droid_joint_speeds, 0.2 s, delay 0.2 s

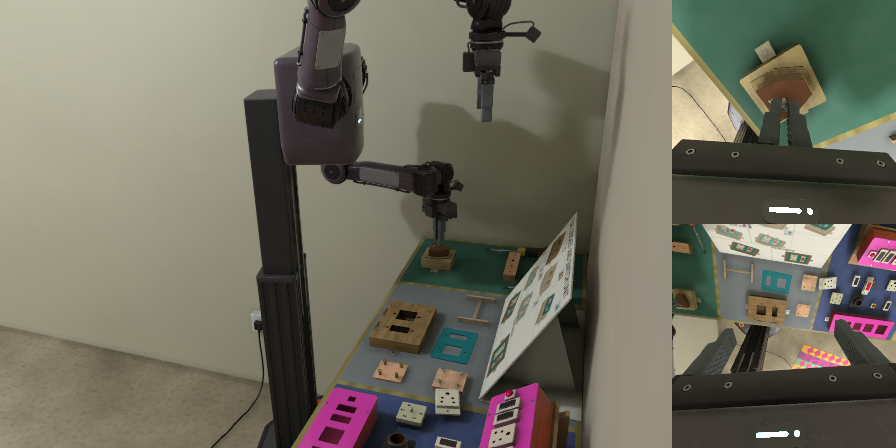R joints -12 146 33 103 -83 55 131, 425 -274 602, 0 0 -100, 0 -100 0, 110. L joints -12 7 -19 105 74 -93 167, 342 224 96, 0 0 -100, 67 -74 0, 7. Torso joints 932. Base. Camera 327 -1517 870, -16 91 -38, 99 15 -6

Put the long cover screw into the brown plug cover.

[0.00, 0.00, 0.00, 0.00, 0.00, 0.00, 0.00, 0.00, -0.02, -0.18, 0.14, -0.07, -0.05, 0.15, -0.13, 1.00, 0.000, 0.000, 0.000, 0.00]
